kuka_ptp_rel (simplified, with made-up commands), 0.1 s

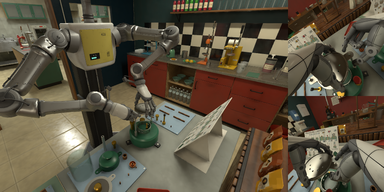R joints 28 56 -68 121 -2 -29 120, 523 -74 240, 0 77 -64, 100 0 0, 26, tips 14 22 134, 16 80 136, 7 47 80, -11 44 72. L joints 86 36 -113 125 32 -64 128, 509 -12 232, -15 -12 -98, -99 9 14, 103, tips 10 0 135, 32 -116 128, 7 -121 129, -23 -117 125. Torso joints 893. Base. Camera 980 -506 700, -59 65 -48, 74 67 0

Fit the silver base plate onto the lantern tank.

R: GRIP(22.2)
R: SET_thumb({thumb_x 1.1, thumb_y 3.9, thumb_z 0.0})
R: SET_index({index_x 0.6, index_y -3.7, index_z 0.0})
L: GRIP(87.7)
